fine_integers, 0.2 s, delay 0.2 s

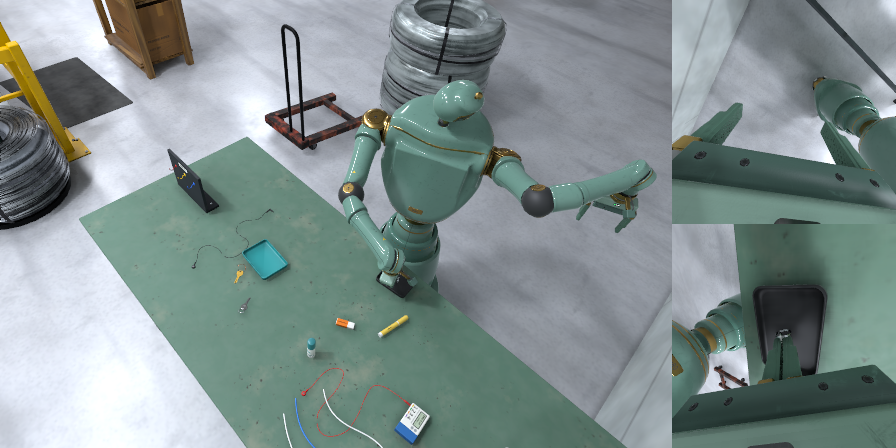R 491 23 28, -37 10 -92, 93 -6 -37, 1. L 187 580 301, 0 0 -100, 0 -100 0, 110. Base. Camera 1376 99 1305, -61 -22 -76, -40 92 6
49117,2349,2767,-20547,-18993,2984,116,18655,57978,30116,31413,2,-17,11000,0,0,0

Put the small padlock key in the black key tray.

49139,2357,2435,-20554,-18991,2979,49,18658,57973,30114,31414,2,-8,11000,2,1,0
